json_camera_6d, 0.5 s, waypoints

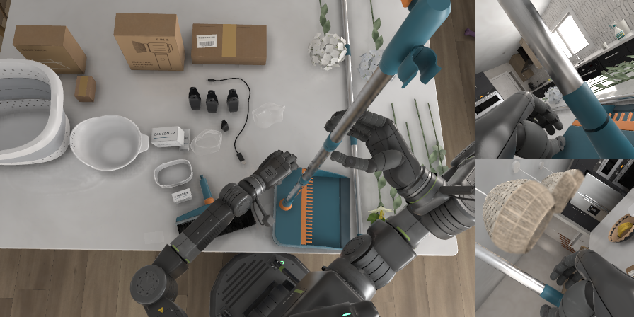R 157 -30 612, -98 -6 -17, 2 -97 24, 40, tips 15 20 124, 21 75 125, 4 74 125, -13 74 122, -27 77 110. L 160 32 1183, 48 -8 87, -60 69 40, 8, tips 15 -35 124, 21 -58 126, 3 -59 125, -13 -59 122, -27 -61 109. Camera 2171, 1 -28 -96
{"right": {"position": [0.157, -0.030, 0.612], "rotation": [0.183, -0.237, -0.954, 0.020, -0.969, 0.245], "gripper": 0.040, "thumb": [0.015, 0.020, 0.124], "index": [0.021, 0.075, 0.125], "middle": [0.004, 0.074, 0.125], "ring": [-0.013, 0.074, 0.122], "little": [-0.027, 0.077, 0.110]}, "left": {"position": [0.160, 0.032, 1.183], "rotation": [0.637, 0.718, -0.282, -0.604, 0.692, 0.397], "gripper": 0.008, "thumb": [0.015, -0.035, 0.124], "index": [0.021, -0.058, 0.126], "middle": [0.003, -0.059, 0.125], "ring": [-0.013, -0.059, 0.122], "little": [-0.027, -0.061, 0.109]}}

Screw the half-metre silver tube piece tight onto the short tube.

{"right": {"position": [0.154, -0.034, 0.614], "rotation": [0.167, -0.342, -0.925, -0.584, -0.790, 0.187], "gripper": 0.040, "thumb": [0.015, 0.019, 0.124], "index": [0.021, 0.075, 0.125], "middle": [0.003, 0.074, 0.125], "ring": [-0.013, 0.074, 0.121], "little": [-0.028, 0.077, 0.110]}, "left": {"position": [0.159, 0.034, 1.188], "rotation": [0.637, 0.717, -0.282, -0.608, 0.693, 0.388], "gripper": 0.019, "thumb": [0.014, -0.025, 0.126], "index": [0.021, -0.058, 0.125], "middle": [0.004, -0.059, 0.125], "ring": [-0.013, -0.058, 0.122], "little": [-0.027, -0.061, 0.109]}}
